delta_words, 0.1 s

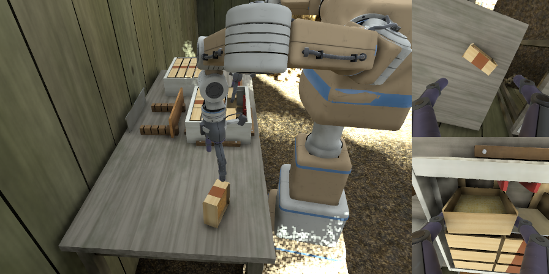R 111 618 1233, -20 98 7, -8 5 -100, 103, tips 0 -61 147, 0 59 147. L 6 492 567, 0 100 0, 27 0 -96, 111, tips 0 64 146, 0 -64 146. Base. Camera 728, -2 58 81, 100 4 0

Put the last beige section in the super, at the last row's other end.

R left 4 down 2 tipaway 0 close 13t500499500i500501500 L right 0t500500500i500500500
